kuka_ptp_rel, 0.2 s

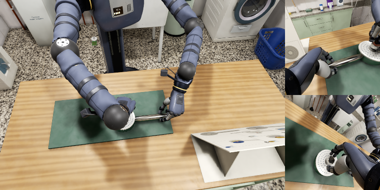R joints 91 24 -99 37 126 -110 -128, 591 -246 77, 0 1 -100, -82 57 0, 37, tips 15 21 124, 24 73 126, 6 73 125, -10 41 66, -21 40 60. L joints 68 11 -69 65 69 -49 35, 653 -89 27, -18 -46 -87, -93 36 0, 11, tips 15 -30 124, 15 -66 125, 6 -45 63, -10 -43 56, -22 -41 51. Torso joints 667. Camera 920 -353 747, -47 29 -84, 50 87 2

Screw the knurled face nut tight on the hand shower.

R: GRIP(31.6)
R: SET_thumb({thumb_x 0.1, thumb_y 4.5, thumb_z 0.8})
R: SET_index({index_x -0.3, index_y -5.7, index_z -1.0})
R: SET_middle({middle_x 0.0, middle_y -3.0, middle_z 0.0})
L: GRIP(0.0)
